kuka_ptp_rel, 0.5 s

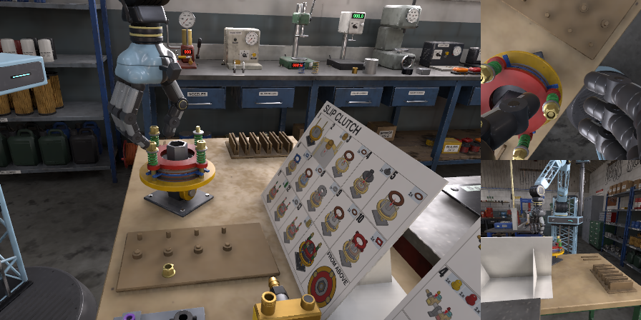R joints -28 31 -32 116 26 41 103, 636 22 1065, -1 1 -100, -56 -83 0, 49, tips 0 -36 176, 30 33 178, 0 36 178, -30 33 178. Torso joints 622. Base. Camera 991 -570 1308, -24 88 -41, 96 28 4

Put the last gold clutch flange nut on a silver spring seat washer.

PTP_REL {A1 15.47, A2 2.39, A3 12.67, A4 -4.94, A5 -8.40, A6 -1.65, A7 -44.04}
GRIP(59.1)
SET_thumb({thumb_x 0.0, thumb_y -1.3, thumb_z 0.0})
SET_index({index_x 0.0, index_y 1.7, index_z -0.4})
SET_middle({middle_x 0.0, middle_y -0.1, middle_z 0.0})
SET_ring({ring_x 0.0, ring_y 1.7, ring_z -0.2})
